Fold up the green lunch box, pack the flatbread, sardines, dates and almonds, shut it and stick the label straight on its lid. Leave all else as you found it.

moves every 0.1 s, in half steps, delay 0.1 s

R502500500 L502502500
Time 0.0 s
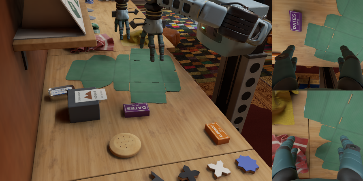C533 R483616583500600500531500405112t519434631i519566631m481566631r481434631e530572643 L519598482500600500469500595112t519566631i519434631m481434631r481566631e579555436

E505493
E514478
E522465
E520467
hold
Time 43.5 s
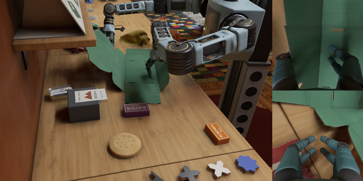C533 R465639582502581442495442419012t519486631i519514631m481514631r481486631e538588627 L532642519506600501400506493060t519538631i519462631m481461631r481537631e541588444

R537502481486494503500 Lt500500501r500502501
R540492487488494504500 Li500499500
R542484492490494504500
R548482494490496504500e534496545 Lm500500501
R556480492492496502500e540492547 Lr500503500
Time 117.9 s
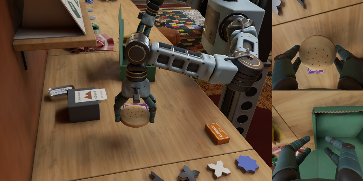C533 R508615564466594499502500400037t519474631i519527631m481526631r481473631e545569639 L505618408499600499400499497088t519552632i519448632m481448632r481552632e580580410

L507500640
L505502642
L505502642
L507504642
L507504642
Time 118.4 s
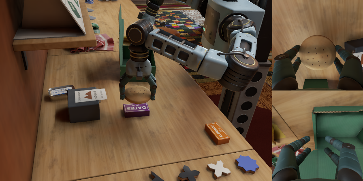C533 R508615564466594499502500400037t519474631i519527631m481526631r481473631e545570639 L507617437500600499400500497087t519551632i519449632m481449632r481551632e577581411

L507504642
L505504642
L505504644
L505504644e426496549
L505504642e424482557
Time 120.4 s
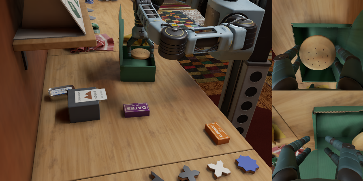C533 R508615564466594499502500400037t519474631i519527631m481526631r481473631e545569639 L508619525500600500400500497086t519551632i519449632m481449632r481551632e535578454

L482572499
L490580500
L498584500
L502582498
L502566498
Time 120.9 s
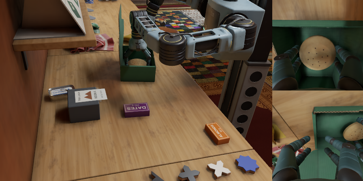C533 R508615564466594499502500400037t519474631i519527631m481526631r481473631e545569639 L505635525501600500400501498086t519551632i519449632m481449632r481551632e536584455

L502548498
L502528500
hold
hold
L502500500
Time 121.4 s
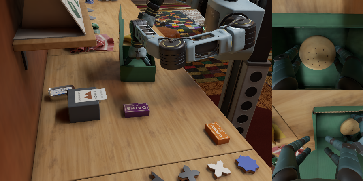C533 R508615564466594499502500400037t519474631i519527631m481526631r481473631e545569639 L505643524500600500400500497086t519551632i519449632m481449632r481551632e536588455

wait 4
L502500498
hold
hold
hold
R512500508494520496500 Li500503500m500504500r500496500
R521498517486540490500 Lt500499500i500501500m500501500r500499500
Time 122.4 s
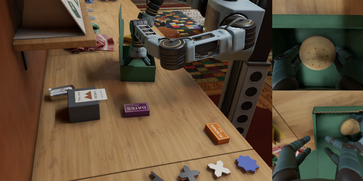C533 R508615564466594499501500400037t519474631i519527631m481526631r481473631e545569639 L506643524500600500400500497086t519551632i519449632m481449632r481551632e536588454

R529496523482556487500 Lt500501500i500499500m500499500r500501500
R531496525483560485500 L502494500t500504500i500497500m500497500r500503500
R531496525485562485500 L502462500t500506500i500495500m500495500r500505500
R531498525485562485500 L502424500t500507500i500492500m500493500r500508500
R531496527487564486500 L510394498t500506500m500493500
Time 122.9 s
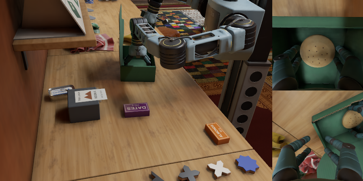C533 R514614569475597500461489409037t519474631i519527631m481526631r481473631e548570642 L506639524500600500400500497094t519556632i519445632m481446632r481554632e536587454

R531498527487564484500 L518384495i500496499m500495499r500504499
R531496525489564484500 L525398465t500502499i500498499r500502499
R531496525491562486500e521494517 L529422429
R531496523493562486500 L528452395
R531498523493564486500 L526474375
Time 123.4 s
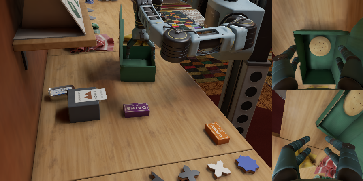C533 R521613575486599500422489438037t519474631i519527631m481526631r481473631e553571646 L509618517500600500400500498105t519561631i519440631m481440631r481560631e537578449

R531496525495564486500 L525488365
R531498527495564486500 L523492363498498498500
R531496525497564484500 L525492361
R529498523499560486500 L525492361
R521498517500542490500 L525494361
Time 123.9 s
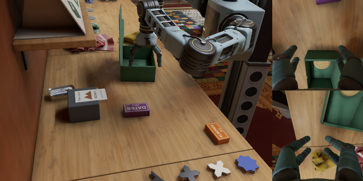C533 R528612581497600500402497482037t519474631i519527631m481526631r481473631e558570650 L514614489500600501400500497105t519561631i519439631m481440631r481561631e551578427

R512500508500522494500 L525494363
L525494363
L525492369498498500500
L517496407
L512500450
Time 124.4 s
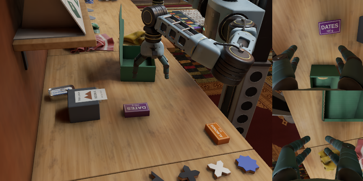C533 R530612582500600500400500496037t519474631i519527631m481526631r481473631e560571651 L519612460500600501400500496105t519561631i519439631m481440631r481561631e573577412

L505502484
hold
hold
hold
B504499495
B514497481
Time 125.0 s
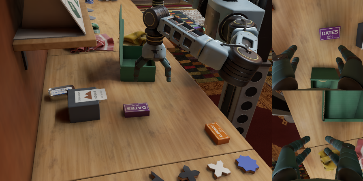C533 R530612582500600500400500496037t519474631i519527631m481526631r481473631e560571651 L520612456500600500400500496105t519561631i519439631m481440631r481561631e578577410

B525494465
B530492458
B525493465
B513496482
hold
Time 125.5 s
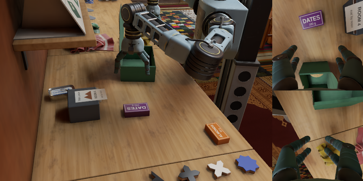C533 R523612595501600500400501507037t519474631i519527631m481526631r481473631e561571660 L499612471500600500400500507105t519561631i519439631m481440631r481561631e552577419

hold
hold
hold
hold
hold
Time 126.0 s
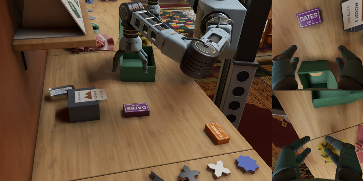C533 R523612595500600500400500508037t519474631i519527631m481526631r481473631e562571660 L499612472500600500400500508105t519561631i519439631m481440631r481561631e551577419

hold
hold
L482494498500478504500t500496500i500504500m500504500r500496500
L463486493503456508500t500487500i500512500m500512500r500488500
L447478492503442512500i500512500m500512500r500488500
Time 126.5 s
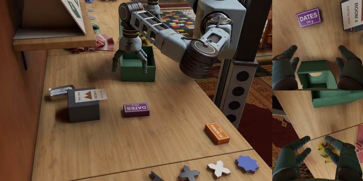C533 R523612595500600500400500508037t519474631i519527631m481526631r481473631e562571660 L498612472499600500400499505104t519560631i519440631m481440631r481560631e550577419

L443478491503436512500t500498501i500504501m500504501r500497501
L443478491505436512500t500494501i500510501m500510501r500490501
L443478491507436511500t500498500i500502500m500502500r500498500
L445478493507436513500t500493500i500508500m500508500r500492500
L445480493507436513500t500495500i500506500m500506500r500494500
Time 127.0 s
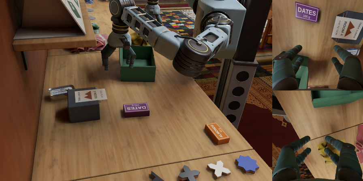C533 R523612595500600500400500508037t519474631i519527631m481526631r481473631e562571660 L485607470492600501409493460078t519548632i519453632m481453632r481547632e545576422

L446488497509436513500t500499500i500502500m500502500r500499500
L448498500509436511500t500502499i500497499m500497499r500503499
L453520510509436511500
L458542520507438511500
L465568531507440511500m500498500
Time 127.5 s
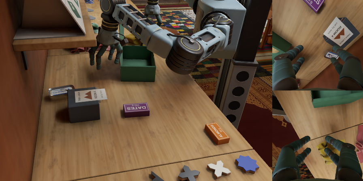C533 R523612595500600500400500508037t519474631i519527631m481526631r481473631e562571660 L473605469483599501439490421076t519546631i519454631m481455631r481546631e540576426

L471586541507444509500
L478598546507446509500e481528518
L478602548507448509500e478528522
L476602546507448511500
L471596541507448511500
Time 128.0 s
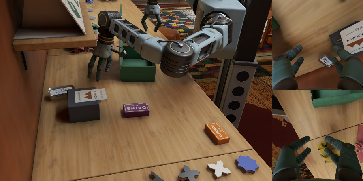C533 R523612595500600500400500508037t519474631i519527631m481526631r481473631e562571660 L466623477477597497478492403078t519547631i519453631m481453631r481547631e536582430

L454576524507448511500
L436550503507448509500
L425526486505452510500
L420508475505456508500
L417498471505460510500
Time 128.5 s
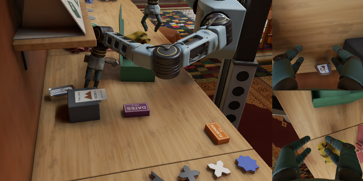C533 R523612595500600500400500508037t519474631i519527631m481526631r481473631e562571660 L454637481472596491517496402078t519547631i519453631m481453631r481547631e529588438

L421496471505462510500
L446496478503474508500
L473498488500486504500
hold
hold
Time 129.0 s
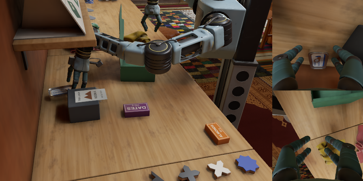C533 R523612595500600500400500508037t519474631i519527631m481526631r481473631e562571660 L441637476471595487540500408078t519547631i519453631m481453631r481547631e523588446

hold
hold
L485508489t500502500i500498500m500498500r500502500
L466514479
L456518474
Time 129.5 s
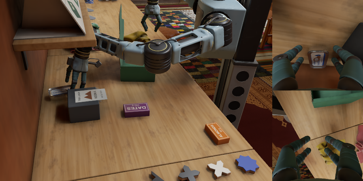C533 R524612595500600500400500508037t519474631i519527631m481526631r481473631e562571660 L439637475471595487541500409079t519548631i519452631m481452631r481548631e523588446

L456518476
L458518479
L460518481
L473512488
hold
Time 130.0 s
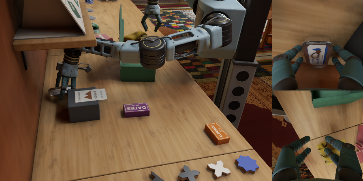C533 R523612595500600500400500508037t519474631i519527631m481526631r481473631e562571660 L429641470471595487541500409081t519549631i519451631m481451631r481549631e519588455

hold
hold
hold
Lt500494500i500506500m500505500r500495500
hold
Lt500494500r500495500
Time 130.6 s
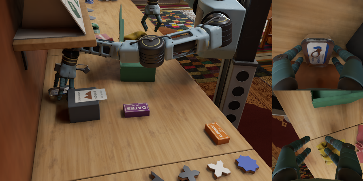C533 R523612595500600500400500508037t519474631i519527631m481526631r481473631e562571660 L428641470470595487541500409076t519546631i519453631m481453631r481547631e518588457

Lt500494500i500505500m500505500r500495500
Lt500494500i500505500m500505500r500495500
Lt500494500i500505500m500505500r500495500
Lt500500501i500505500m500505500r500495500
Lt500501500i500501500m500505500r500495500
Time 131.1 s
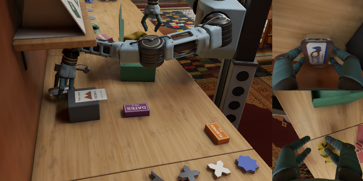C533 R523612595500600500400500508037t519474631i519527631m481526631r481473631e562571660 L428641470470595487541500409064t519539631i519459631m481459631r481540631e518588457

Lm500499500r500495500
Lt500495500i500504500m500504500
Lt500492499i500511499m500510499r500490499
Lt500489499i500516499m500515499r500485499
Lt500491499
Lm500515499
Lr500486498
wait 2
L523492508
L548482520500502500500
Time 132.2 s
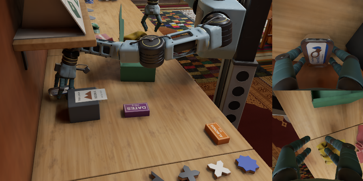C533 R523612595500600500400500508037t519474631i519527631m481526631r481473631e562571660 L428641470470595487541500409061t519538631i519461631m481461631r481538631e518588457

L577472532500504500500
L598466542500508500500
L609470549500522498500
L613474551502540498500
L608474539502554496500
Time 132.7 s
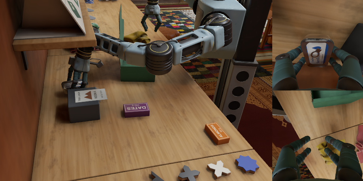C533 R523612595500600500400500508037t519474631i519527631m481526631r481473631e562571660 L443636477469594488536500407061t519538631i519461631m481461631r481538631e525588443

L600468524502560496500e553480435
L588456497500562498500
L578446473500562498500
L568434450500562498500
L567430436500562498500
